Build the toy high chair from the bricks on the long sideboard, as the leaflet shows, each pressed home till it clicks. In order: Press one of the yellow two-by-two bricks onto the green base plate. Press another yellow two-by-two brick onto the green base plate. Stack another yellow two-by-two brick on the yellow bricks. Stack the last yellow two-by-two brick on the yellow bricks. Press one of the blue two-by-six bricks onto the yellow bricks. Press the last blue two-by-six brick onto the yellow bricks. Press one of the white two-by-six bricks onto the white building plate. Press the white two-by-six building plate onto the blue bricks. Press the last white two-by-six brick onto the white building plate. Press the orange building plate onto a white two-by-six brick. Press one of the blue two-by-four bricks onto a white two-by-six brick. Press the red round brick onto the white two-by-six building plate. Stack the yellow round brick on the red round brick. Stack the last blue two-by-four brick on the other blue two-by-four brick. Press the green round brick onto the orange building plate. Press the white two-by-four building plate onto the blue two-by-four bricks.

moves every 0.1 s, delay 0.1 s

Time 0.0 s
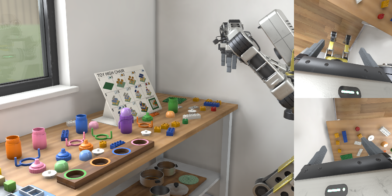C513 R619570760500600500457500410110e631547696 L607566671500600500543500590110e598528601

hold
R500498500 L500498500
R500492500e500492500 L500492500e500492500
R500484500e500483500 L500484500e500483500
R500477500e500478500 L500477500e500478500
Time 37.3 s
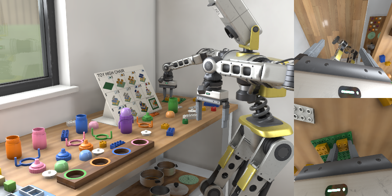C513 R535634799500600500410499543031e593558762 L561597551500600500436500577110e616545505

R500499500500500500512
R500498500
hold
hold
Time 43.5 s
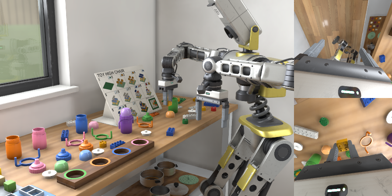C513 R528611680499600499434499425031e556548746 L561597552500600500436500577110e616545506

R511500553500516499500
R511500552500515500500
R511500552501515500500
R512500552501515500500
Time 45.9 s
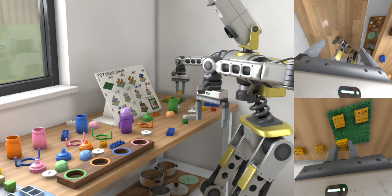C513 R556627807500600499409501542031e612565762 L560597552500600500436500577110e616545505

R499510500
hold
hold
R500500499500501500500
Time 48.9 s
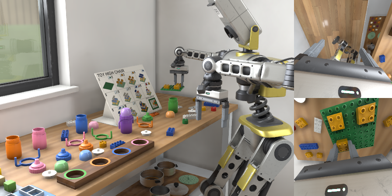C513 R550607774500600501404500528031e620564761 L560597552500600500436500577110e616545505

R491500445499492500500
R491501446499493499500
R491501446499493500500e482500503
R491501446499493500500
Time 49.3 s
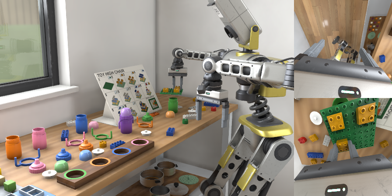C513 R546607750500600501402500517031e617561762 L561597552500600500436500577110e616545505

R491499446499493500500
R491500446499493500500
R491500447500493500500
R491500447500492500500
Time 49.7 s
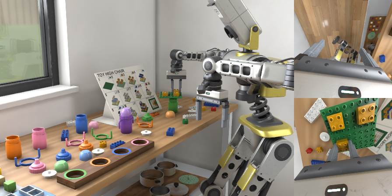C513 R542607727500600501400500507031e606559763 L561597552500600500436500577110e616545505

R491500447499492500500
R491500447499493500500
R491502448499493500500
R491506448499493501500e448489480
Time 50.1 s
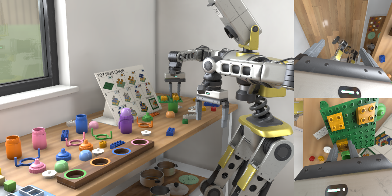C513 R538607704500600501400500495031e585555761 L561597552500600500436500577110e616545506

R492512450499493501500
R492518453500494500500
R494528464500495500500
R495536477499497500500
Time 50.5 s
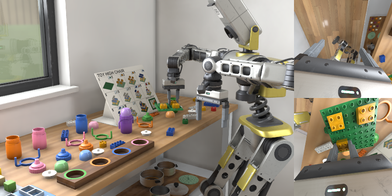C513 R534614683500600501401500486031e562551751 L561597552500600500436500577110e616545506

R498537490
R499533498
R499526500
R500521500
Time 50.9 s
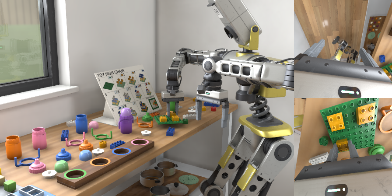C513 R534629679500600500401500484031e555556746 L560597552500600500436500577110e616545506

R500515501e498502498
R500509501
R500504500
hold
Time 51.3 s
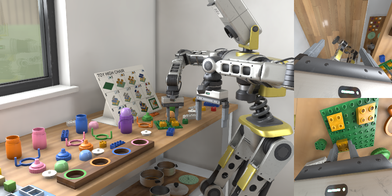C513 R533634679500600500401500484031e554558745 L560597552500600500436500577110e616545505

hold
R500501501500499500512
hold
R500500500500500500500
hold
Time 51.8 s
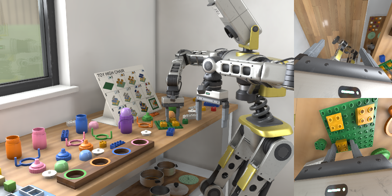C513 R533634679500600500401500483043e554558745 L561597552500600500436500577110e616545505

R500493500
R500480500
R500465500
R500454500
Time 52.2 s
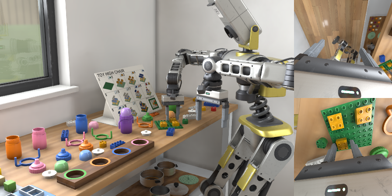C513 R534632679500600500401500483043e554556745 L560597552500600500436500577110e616545505

R499448500
R499447501
R499447505500502500500e507481503
R497448510500504499500e510482506
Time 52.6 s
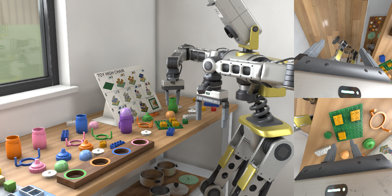C513 R533609679499600500401499483043e557550747 L560597552500600500436500577110e616545505

R494452519500508499500
R491458528499511500500
R489466536498514500500
R487476543498517500500
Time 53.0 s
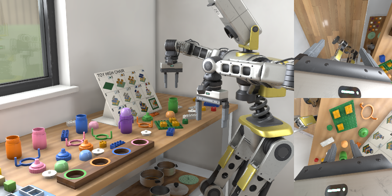C513 R531588687500600499400499494043e563545751 L560597552500600500436500577110e616545505

R486486546498518500500
R486493547499518500500
R485498547499519500500
R485500547498519501500
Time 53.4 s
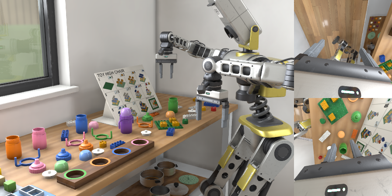C513 R526581706499600495402500520043e574548757 L561597552500600500436500577110e616545505

R486500547498518501500
R486500547499518501500
R485500547499518501500
R484500547499519501500
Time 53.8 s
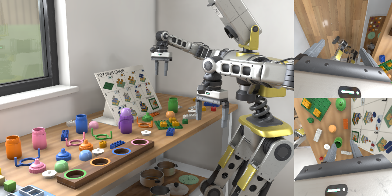C513 R519580727496600493412500547043e582552760 L561597552500600500436500577110e616545505

R485500547499519502500
R485500547499518502500
R485500547499518502500
R484500547499518502500
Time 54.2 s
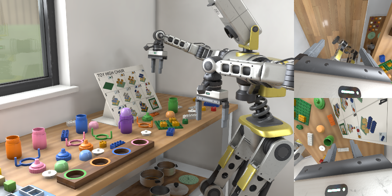C513 R513580748493599492428500570043e584552761 L561597552500600500436500577110e616545505

R484502547500518502503
R484505547500518502500
R484511547500518502500
R485519546500518502500e486494494
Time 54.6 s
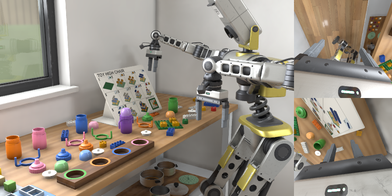C513 R507581768488599492450501586046e580551760 L561597552500600500436500577110e616545505

R486529540500516502500e488496494
R488538532500513502500
R491546523500509502500
R494550514501505501500
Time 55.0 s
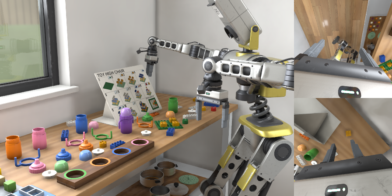C513 R502593786485599495472501596046e574550757 L561597552500600500436500577110e616545505

R496552507501503501500
R498551502
R499543501
R500531500
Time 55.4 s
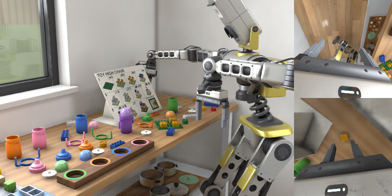C513 R500616790483599496477500597046e572555756 L560597552500600500436500577110e616545505

R500518499
R500507499
hold
hold
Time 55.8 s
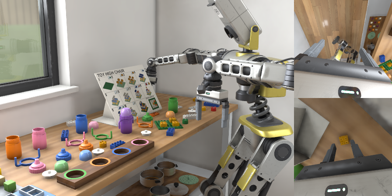C513 R500625790483598496477500597046e570558756 L560597552500600500436500577110e616545505

R497513501
R495526502
R495527501
R498520500
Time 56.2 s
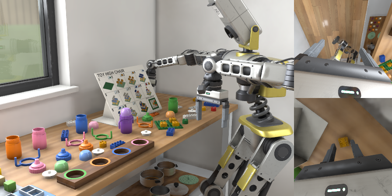C513 R499630790483598496477500597046e567560754 L561597552500600500436500577110e616545505

R500510500
hold
hold
R500500500500500500460
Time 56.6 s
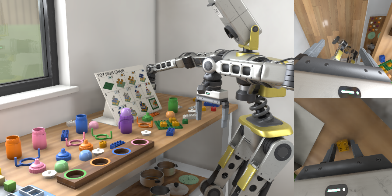C513 R498635791483598496477500597046e565563752 L560597552500600500436500577110e616545505

R500500500500500500460
R500500500500500500460
R500500500500500500490
R500500500500500500490
R500500500500500500490
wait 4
R500486500
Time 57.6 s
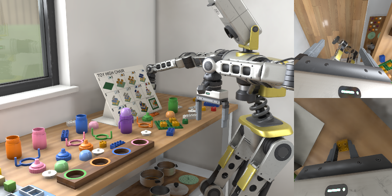C513 R498635791483598496477500597031e565563752 L561597552500600500436500577110e616545505

R500470500
R500455500
R500448499
R501446499
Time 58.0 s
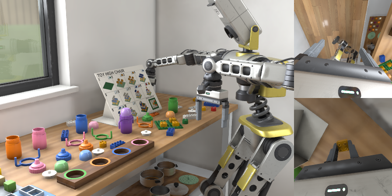C513 R498624790483598496477500597031e568558755 L561597552500600500436500577110e616545505

R502446498
R506446494
R511449489
R518455481
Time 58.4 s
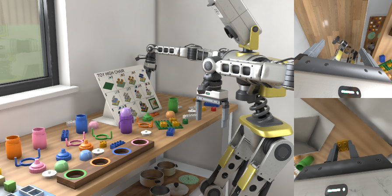C513 R500600789483598496477500597031e572552757 L560597552500600500436500577110e616545506

R525462473
R531473466499501499500
R534483462499501499500
R536491460e534517507 Le499500500
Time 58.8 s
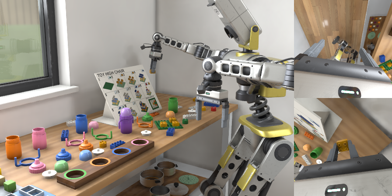C513 R510583778483598497478499598031e585553761 L561597552500600500436500577110e616545505

R537497458499501500500
R535501455
R533502454
R528501451499500499500
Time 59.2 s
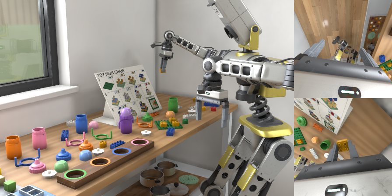C513 R525581761482598498480499598031e599560763 L561597552500600500436500577110e616545505

R523501449
R516502446499501499500
R510502444
R502501443
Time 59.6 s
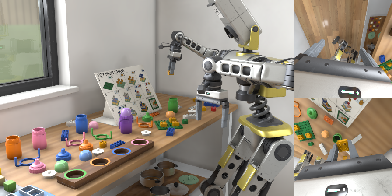C513 R535581739482598498481498598031e604562763 L561597552500600500436500577110e616545505

R495501443498500499500
R489501444498501499500
R484501445
R481502447
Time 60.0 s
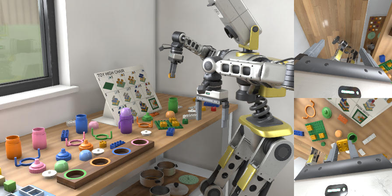C513 R534581715482598498482499598031e591555762 L561597552500600500436500577110e616545505

R479504448
R479510450499501500500e453481478
R479518453e457484475
R482528459
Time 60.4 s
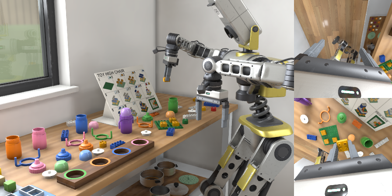C513 R525583693483599497483500599031e569546755 L560597552500600500436500577110e616545506

R485538466
R489546475500501500500
R493552484
R497555493
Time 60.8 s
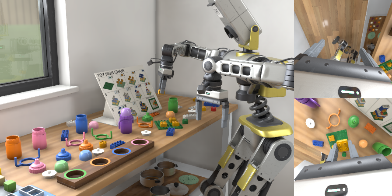C513 R518598678483599498484499599031e555546746 L560597552500600500436500577110e616545506

R499555498e496517499
R500551500e496516498
R500545500e497514497
R500534501
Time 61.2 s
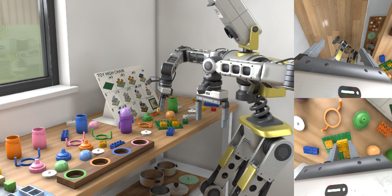C513 R517621676483599498484500599031e552554743 L561597552500600500436500577110e616545506

R500522501
R500510500
hold
hold
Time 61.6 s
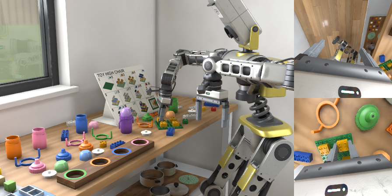C513 R517632676483598498484500599031e551558742 L560597552500600500436500577110e616545505

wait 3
R502500501
R503500501
R502501501
R501502501
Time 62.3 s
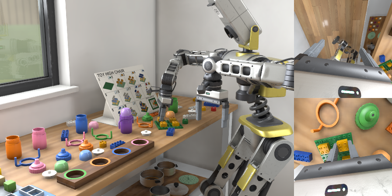C513 R518632676483598498484500599031e551558742 L561597552500600500436500577110e616545505

hold
R500501500
R500502500
R500503500
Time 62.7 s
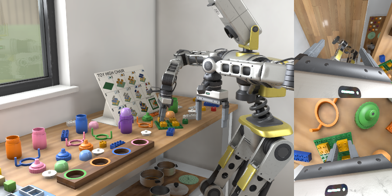C513 R518633676483598498484500599031e551558742 L561597552500600500436500577110e616545505

R500504500
R500505500
R500507500
R500509500
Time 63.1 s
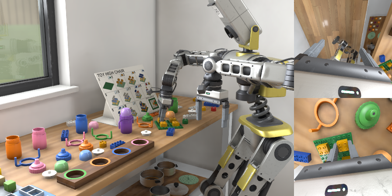C513 R518633676482598498484499599031e551558742 L561597552500600500436500577110e616545506

hold
R500507500
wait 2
R500503500
R500499500499500500512
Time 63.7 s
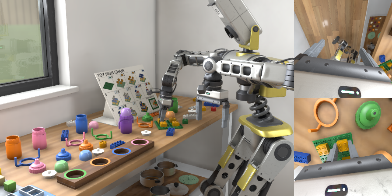C513 R518634676482598498484499599031e551558742 L561597552500600500436500577110e616545506

R500498500
R500498500500500500500
hold
R500498500
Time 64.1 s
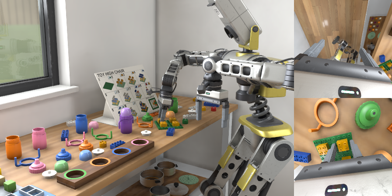C513 R518633676482598497484500599043e551558743 L561597552500600500436500577110e616545505

R500486500
R500472501
R504462508500499499500
R509458517500497499500
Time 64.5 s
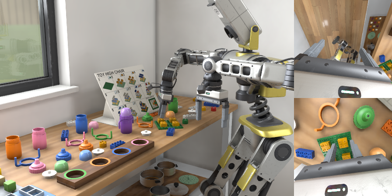C513 R518625677483598497484500599043e552556744 L560597552500600500436500577110e616545505

R515463528500495499500
R519473538501493498500
R522484544501492498500
R524491546500492498500
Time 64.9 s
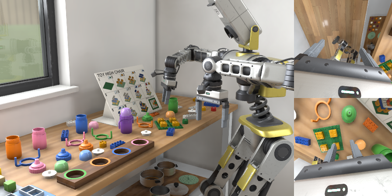C513 R525611690485599496476500597043e566553754 L560597552500600500436500577110e616545506

R525496547500492498500
R524499547501492498500
R524500548502492498500e557511507
R525501548502491498500e556515502
